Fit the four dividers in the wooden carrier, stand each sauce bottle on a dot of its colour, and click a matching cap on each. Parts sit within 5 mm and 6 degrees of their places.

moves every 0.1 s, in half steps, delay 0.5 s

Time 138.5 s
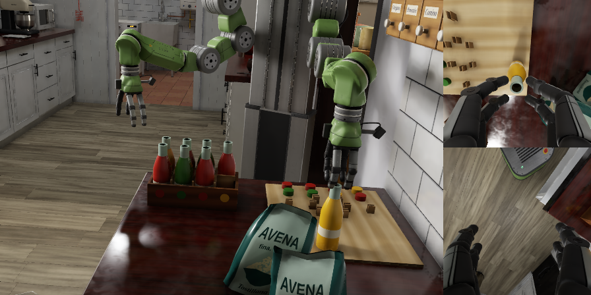C519 R422609626500600500553500415126t518426647i518574647m482574647r482426647e483562672 L571602493500600500496500400027t519522646i518478646m482478647r482522647e577544571

hold
L500506504t500496500i500504500m500505500r500494499
L500514504502498499500
L500524504t500496500i500504500m500505500r500494500
L499526503500500500500t500496500i500504500m500505500r500495500
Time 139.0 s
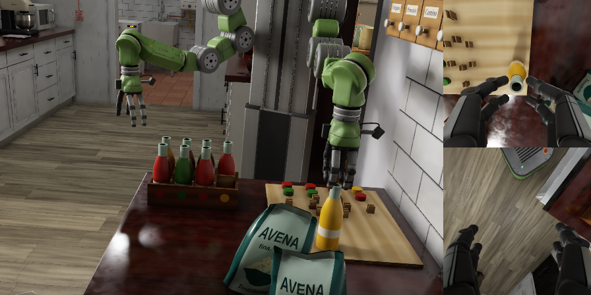C519 R422609626500600500553500415126t518426647i518574647m482574647r482426647e483562672 L570603493500600500496500400027t519522646i518478646m482478647r482522647e577544571

L499526503t500496500i500504500m500505500r500496500
L501516502t500496500i500504500m500505500r500495500
L502508503t500496500i500504500m500505500r500495500
Lt500496500i500504500m500505500r500495500
Lt500496500i500504500m500505500r500495500
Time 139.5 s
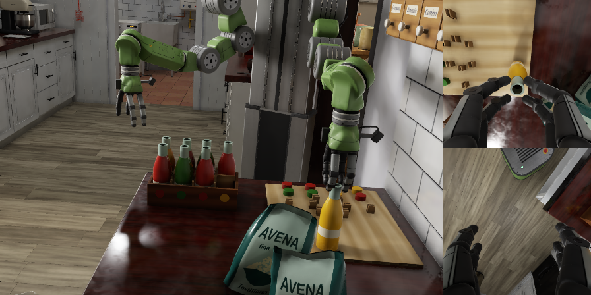C519 R422609626500600500553500415126t518426647i518574647m482574647r482426647e483562672 L570606494500600500496500400020t519518646i518482646m482483647r482517646e577545570

Lt500496500i500505500m500505500r500495500
L499498503t500501500i500505500m500505500r500495500
Li500505500
Lt500493497i500508496m500509495r500491495
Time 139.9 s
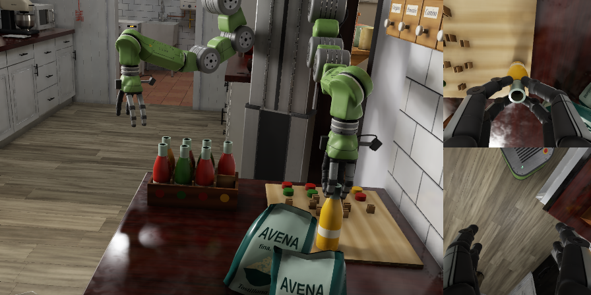C519 R422609626500600500553500415126t518426647i518574647m482574647r482426647e483562672 L570610494500600501496501400010t519513646i518486646m482488647r482512647e577547571

L499498503t500483492i500518490m500521488r500479488
Lt500477488i500528482m500531480r500469480
Lt499478487i500530480m500533477r500466477
hold
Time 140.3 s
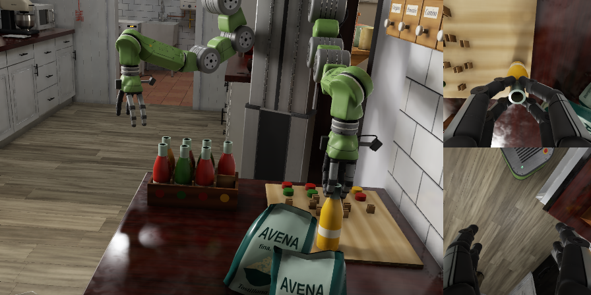C519 R422609626500600500553500415126t518426647i518574647m482574647r482426647e483563672 L570610494500600500496500400003t519509647i518490647m482493647r482507647e577547571

hold
L500494504
Lt500480488
hold
